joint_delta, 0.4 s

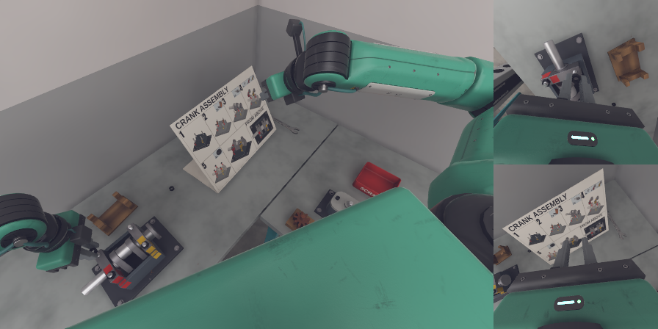R joints 84 69 -75 137 -123 76 61, 535 -260 356, 69 11 -71, 16 -99 0, 25. L joints 78 70 -98 136 -107 80 154, 380 288 144, 0 0 -100, 100 -8 0, 16. Torso joints 780. Base. Head -22 54. Camera 122 -27 682, 54 -22 -81, -37 -93 0

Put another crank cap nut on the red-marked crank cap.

R500499500499500500500500 L480499491493473482501484 B500500500 E500500
